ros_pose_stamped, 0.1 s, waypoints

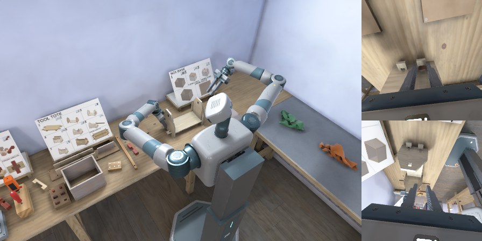R 553 -373 1181, 3 64 -76, -100 5 0, 30. L 674 -42 921, 0 -34 -94, 100 -4 1, 34. Base. Camera -495 649 2342, 57 -41 -71, -57 -82 3
right_pose: {position: {x: 0.5527, y: -0.3732, z: 1.1815}, orientation: {x: -0.649, y: 0.679, z: 0.235, w: 0.250}}
right_gripper: {position: 0.0300}
left_pose: {position: {x: 0.6744, y: -0.0420, z: 0.9214}, orientation: {x: 0.711, y: 0.682, z: -0.121, w: 0.122}}
left_gripper: {position: 0.0338}
base: {forward: 0.0000, left: 0.0000, turn_left: 0.000}

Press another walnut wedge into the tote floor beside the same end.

right_pose: {position: {x: 0.5526, y: -0.3733, z: 1.1818}, orientation: {x: -0.650, y: 0.679, z: 0.233, w: 0.250}}
left_pose: {position: {x: 0.6748, y: -0.0303, z: 0.9643}, orientation: {x: 0.710, y: 0.683, z: -0.122, w: 0.122}}
left_gripper: {position: 0.0308}
base: {forward: 0.0001, left: 0.0005, turn_left: 0.000}
